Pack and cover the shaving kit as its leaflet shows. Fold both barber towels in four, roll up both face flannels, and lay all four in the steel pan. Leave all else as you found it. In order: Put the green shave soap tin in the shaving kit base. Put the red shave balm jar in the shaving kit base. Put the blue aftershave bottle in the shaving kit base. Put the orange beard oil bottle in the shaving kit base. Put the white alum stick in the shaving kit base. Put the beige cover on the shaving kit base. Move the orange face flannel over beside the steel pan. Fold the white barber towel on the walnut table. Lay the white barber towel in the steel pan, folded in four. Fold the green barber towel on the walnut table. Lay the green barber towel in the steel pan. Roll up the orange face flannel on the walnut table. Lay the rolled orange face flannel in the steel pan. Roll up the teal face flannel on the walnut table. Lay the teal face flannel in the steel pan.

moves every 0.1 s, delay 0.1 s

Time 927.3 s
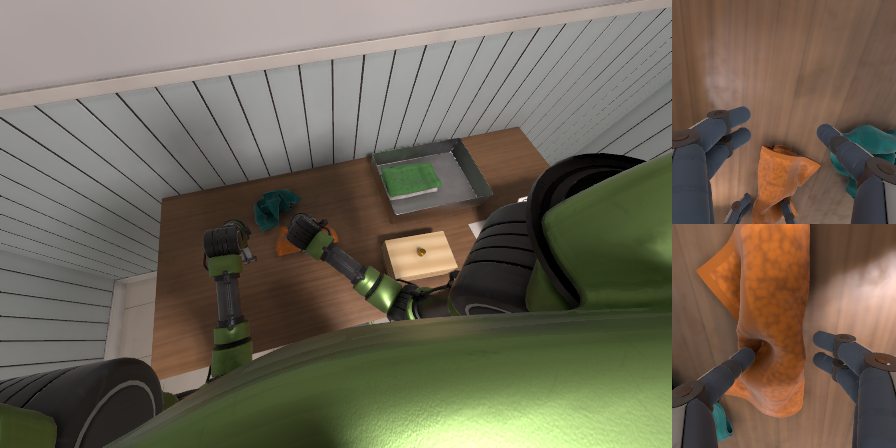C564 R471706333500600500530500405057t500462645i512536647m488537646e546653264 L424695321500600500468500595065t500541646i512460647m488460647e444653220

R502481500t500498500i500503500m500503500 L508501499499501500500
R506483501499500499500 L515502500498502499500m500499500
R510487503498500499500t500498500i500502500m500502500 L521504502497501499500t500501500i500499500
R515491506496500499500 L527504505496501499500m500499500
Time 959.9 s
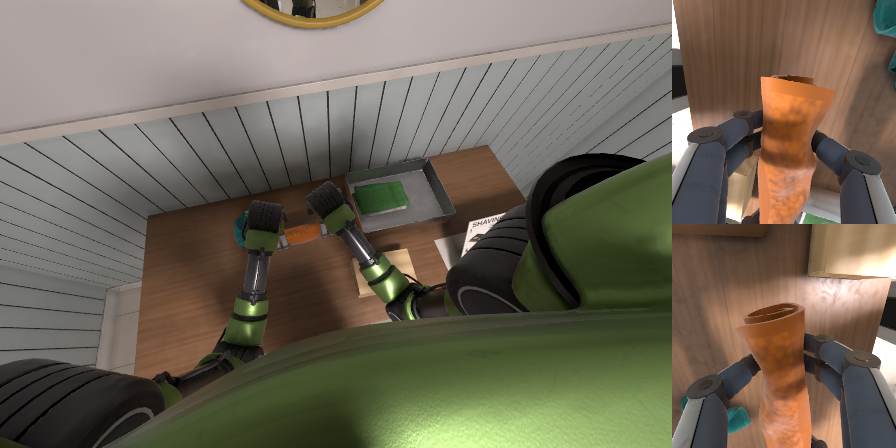C564 R490688336505598483530482406021t500480646i512519647m488519647e546653265 L454688325506598484470517594021t500519646i512482647m488481647e443653235

B500494500
B500492500
B500491500
B500491500
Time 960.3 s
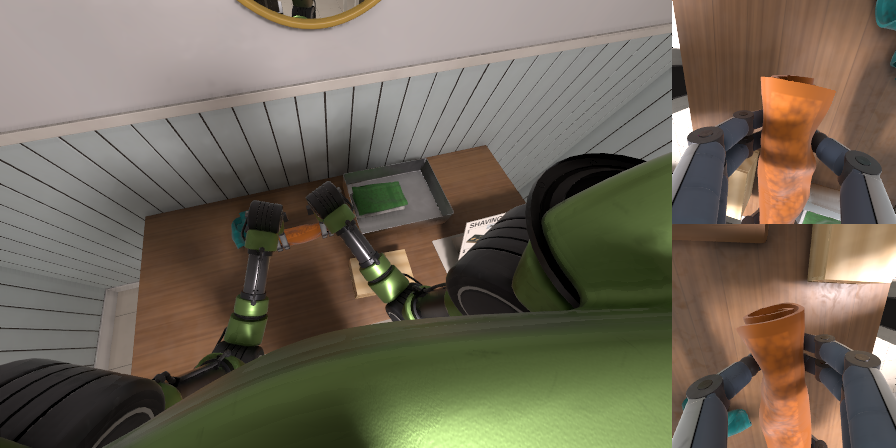C564 R490688336505598483530482406021t500480646i512519647m488519647e545653265 L454688325506598484470517594021t500519646i512482647m488481647e443653235

B500491500
B500490500
B500489499
B500490499
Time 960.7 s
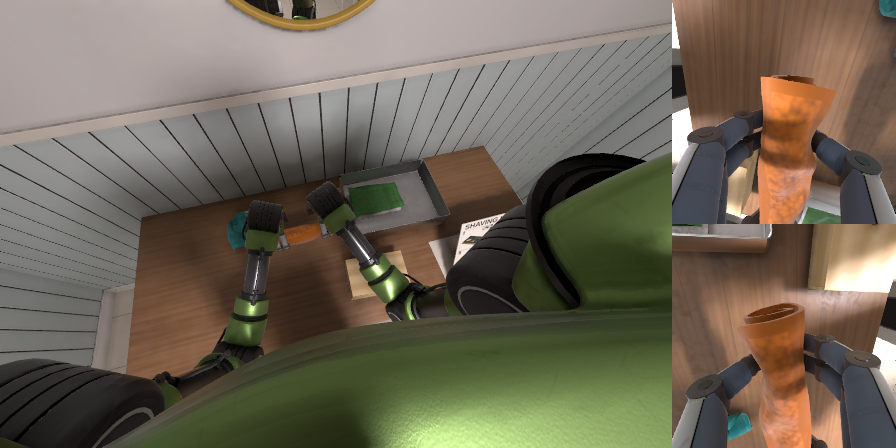C564 R490688336505598483530482406021t500480646i512519647m488519647e545653265 L454688325505598484470517594021t500519646i512482647m488481647e443653235

B500490500
B500491500
B500491500
B500493500
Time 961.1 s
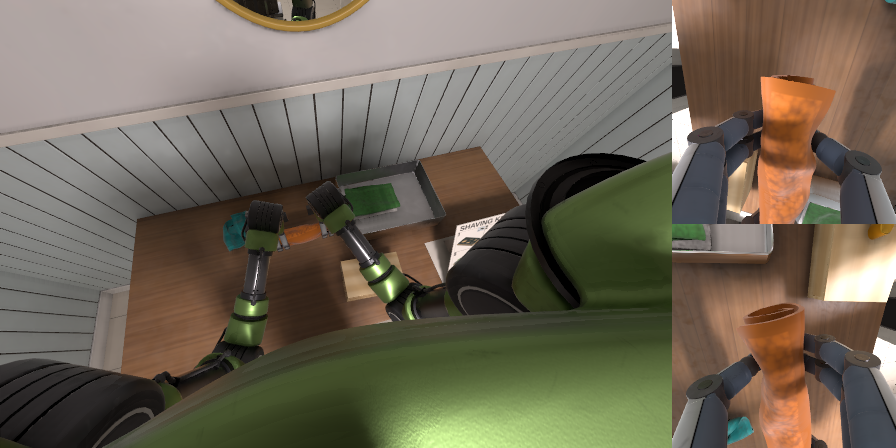C564 R489688336505598483530482406021t500480646i512519647m488519647e545653265 L454688325505598484470517594021t500519646i512482647m488481647e442653235

B500494500
B500495500
B500496500
hold
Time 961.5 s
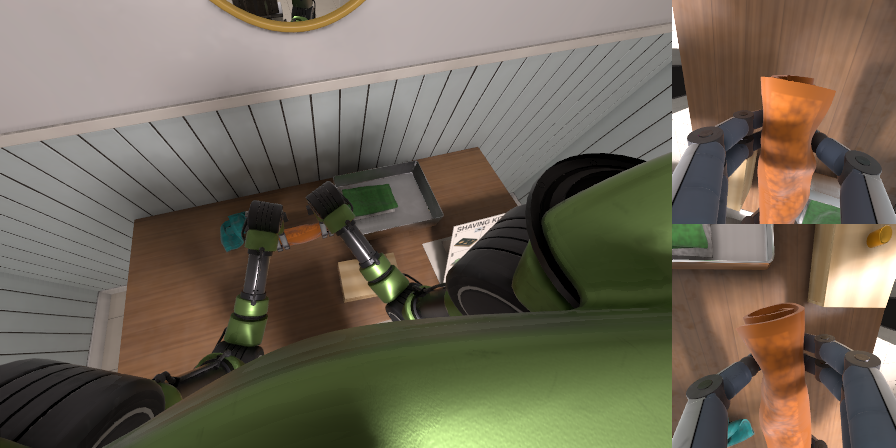C564 R489688336505598483530482406021t500480646i512519647m488519647e545653265 L454688325505598484470517594021t500519646i512482647m488481647e443653235

hold
B500499500
B500497500
B500495500
